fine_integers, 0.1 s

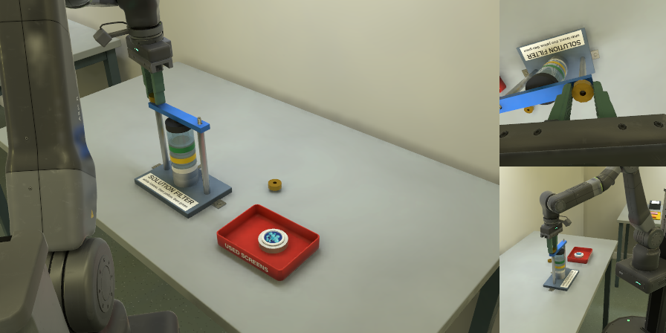R 577 -120 200, 0 0 -100, 89 45 0, 28. Camera -444 -193 668, 83 -10 -55, -14 -99 -4
57704,-11983,19995,16440,26764,-20,2819

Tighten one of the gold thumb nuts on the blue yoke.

57710,-12003,19942,22816,21605,-32,20
